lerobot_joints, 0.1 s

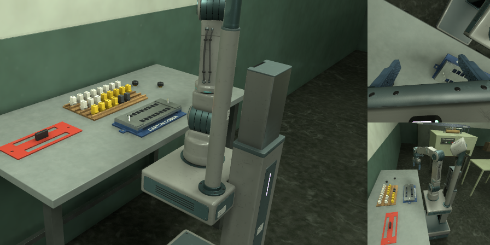R joints 79 -6 20 110 2 75 -93, 246 -295 229, 0 -1 -100, -54 84 -1, 110. Torso joints 430. Base. Camera -621 1141 723, 51 -75 -43, -81 -59 7
{"j1.pos": 79.4, "j2.pos": -6.3, "j3.pos": 19.8, "j4.pos": 110.2, "j5.pos": 2.1, "j6.pos": 75.2, "j7.pos": -92.7, "grip.pos": 100, "t1.pos": 429.9, "forward.pos": 0.0, "left.pos": 0.0, "turn_left.pos": 0.0}

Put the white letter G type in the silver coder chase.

{"j1.pos": 74.4, "j2.pos": -4.1, "j3.pos": 24.0, "j4.pos": 109.4, "j5.pos": 1.8, "j6.pos": 73.8, "j7.pos": -89.4, "grip.pos": 100, "t1.pos": 429.9, "forward.pos": 0.2, "left.pos": 0.0, "turn_left.pos": 0.0}
